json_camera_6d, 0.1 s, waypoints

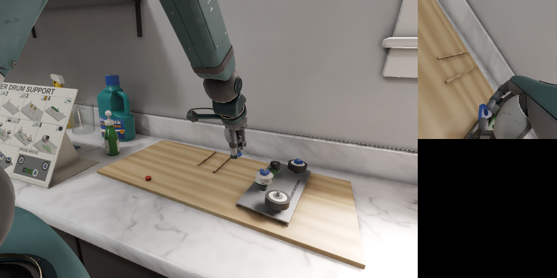R 83 48 621, 15 95 28, 33 -31 89, 10, tips 18 29 107, 18 63 108, 6 44 64. Base. Camera 362, 3 -94 -34
{"arm": {"position": [0.083, 0.048, 0.621], "rotation": [-0.932, 0.046, 0.359, 0.327, -0.313, 0.891], "gripper": 0.010, "thumb": [0.018, 0.029, 0.107], "index": [0.018, 0.063, 0.108], "middle": [0.006, 0.044, 0.064]}, "base": [0.000, 0.000, 0.000]}

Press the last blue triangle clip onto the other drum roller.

{"arm": {"position": [0.130, 0.071, 0.563], "rotation": [-0.878, 0.007, 0.479, 0.458, -0.284, 0.843], "gripper": 0.000, "thumb": [0.017, 0.032, 0.105], "index": [0.019, 0.058, 0.106], "middle": [0.006, 0.045, 0.063]}, "base": [0.000, 0.000, 0.000]}
